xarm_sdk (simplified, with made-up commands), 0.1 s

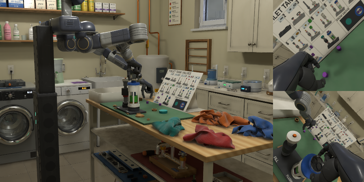R 439 -79 241, -1 -1 -100, 94 34 -1, 37, tips 15 11 124, 15 83 125, 7 44 65, -10 42 58, -22 41 52. L 670 137 68, 0 0 -100, -98 19 0, 21, tips 15 -21 124, 15 -72 125, 6 -43 74, -10 -40 66, -22 -39 60. Base. Camera -468 -1840 451, 46 87 -15, 88 -47 0
right.set_servo_cartesian([439.2, -79.5, 240.6, -179.4, 0.4, 109.6])
right.set_gripper_position(325)
right.move_thumb(15.1, 11.5, 124.4)
right.move_index(14.9, 82.5, 125.3)
right.move_middle(6.5, 43.8, 65.5)
right.move_ring(-9.9, 41.7, 57.8)
right.move_little(-22.1, 41.3, 52.0)
left.set_servo_cartesian([669.5, 137.0, 68.5, 180.0, -0.2, -100.7])
left.set_gripper_position(188)
left.move_thumb(14.8, -21.5, 124.2)
left.move_index(15.0, -72.2, 125.2)
left.move_middle(5.8, -43.1, 73.7)
left.move_ring(-10.0, -40.1, 66.4)
left.move_little(-21.7, -39.1, 60.1)
base.move(0.0, 0.0, 0.0)

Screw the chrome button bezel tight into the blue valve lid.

right.set_servo_cartesian([440.5, -79.8, 241.1, -179.8, 0.1, 129.1])
right.set_gripper_position(331)
right.move_thumb(14.9, 11.3, 124.4)
right.move_index(14.9, 82.0, 125.3)
right.move_middle(6.5, 43.8, 71.5)
right.move_ring(-9.9, 40.7, 63.8)
right.move_little(-22.1, 40.3, 55.0)
left.set_servo_cartesian([669.8, 137.6, 68.4, 180.0, -0.2, -100.7])
left.move_thumb(14.6, -21.3, 124.2)
left.move_index(14.7, -72.4, 125.2)
left.move_middle(5.7, -43.2, 73.8)
left.move_ring(-10.1, -40.1, 66.6)
left.move_little(-21.5, -39.1, 60.2)
base.move(0.1, 0.0, 0.0)
